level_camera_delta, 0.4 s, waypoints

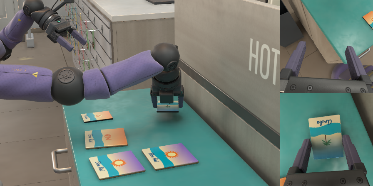R 59 397 1080, 6 82 57, 100 -1 -9, 54. L -202 297 1347, 73 60 -32, -41 2 -91, 68. Camera 442, -1 32 95, 100 3 0

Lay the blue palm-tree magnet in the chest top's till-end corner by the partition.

R463499628501543501490 L500500500
